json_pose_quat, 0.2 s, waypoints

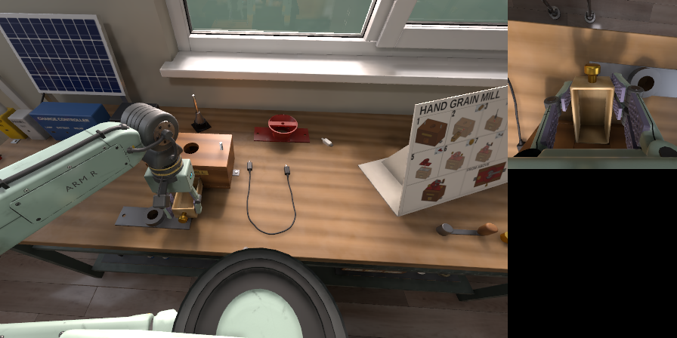R 470 197 857, -11 0 -99, -9 100 1, 56. Base. Camera 231 4 1340, 61 4 -79, 6 -100 0
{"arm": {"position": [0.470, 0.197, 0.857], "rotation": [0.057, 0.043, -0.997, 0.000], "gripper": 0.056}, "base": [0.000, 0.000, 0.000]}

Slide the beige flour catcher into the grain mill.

{"arm": {"position": [0.474, 0.198, 0.855], "rotation": [0.046, 0.034, -0.998, -0.001], "gripper": 0.046}}
